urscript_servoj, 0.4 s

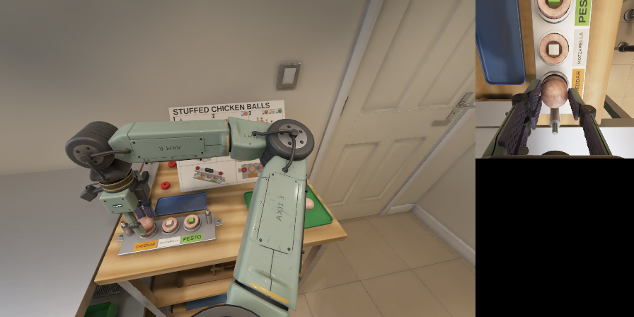R joints 34 109 -74 122 -65 93 2, 547 196 61, 0 0 -100, -100 1 0, 40. Torso joints 591. Base. Camera 242 -15 475, 79 -13 -60, -17 -99 0
servoj([0.6001, 1.8993, -1.2927, 2.1357, -1.1419, 1.6195, 0.0297])
rq_move(171)
set_torso([0.591])
set_base([0.000, 0.000, 0.0000])

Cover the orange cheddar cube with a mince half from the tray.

servoj([0.6044, 1.8902, -1.3083, 2.1468, -1.1587, 1.6068, 0.0299])
rq_move(139)
set_base([0.000, 0.000, 0.0001])
